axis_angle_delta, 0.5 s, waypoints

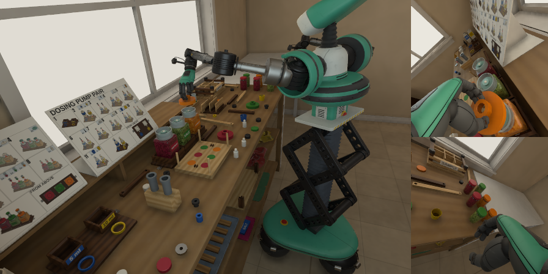R 461 -326 208, 0 -1 -100, 98 -18 0, 32, tips 16 23 125, 23 70 126, 6 70 126, -10 40 66, -22 39 60. L 513 465 240, 0 0 -100, 57 -82 -1, 30, tips 14 -23 124, 24 -68 125, 6 -68 125, -10 -43 55, -22 -42 51. Base. Camera -579 1076 670, 74 -47 -48, -58 -81 -10

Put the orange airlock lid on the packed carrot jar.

right position: 0.0 0.0 0.0; gripper: 3.2; thumb: 0.0 0.0 0.0; index: 0.0 0.0 0.0; ring: 0.0 0.0 0.0; little: 0.0 0.0 -0.1
left position: 0.2 -0.1 -3.3; rotation: 0.95 -0.32 -0.02 1.0; gripper: 1.5; thumb: 0.3 -2.2 -0.6; index: -0.1 1.2 -0.3; middle: 0.0 1.0 -0.3; ring: 0.0 0.0 0.0; little: 0.1 0.0 0.0
